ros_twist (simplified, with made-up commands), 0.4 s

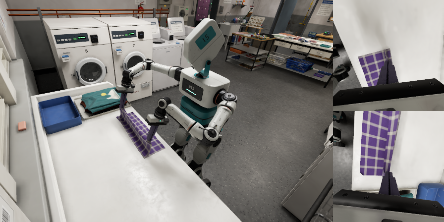R 524 -345 970, 29 7 -95, 96 0 29, 2. L 525 73 970, 33 -7 -94, 94 -5 33, 3. Base. Camera 934 754 1731, -50 -65 -57, -81 58 6

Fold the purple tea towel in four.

right_twist: {linear: {x: 0.118, y: -0.001, z: 0.060}, angular: {x: 0.00, y: 0.38, z: 0.01}}
right_gripper: {position: 0.001}
left_twist: {linear: {x: 0.121, y: 0.002, z: 0.058}, angular: {x: 0.01, y: 0.30, z: -0.03}}
left_gripper: {position: 0.004}
cmd_vel: {linear: {x: 0.000, y: 0.000}, angular: {z: 0.000}}
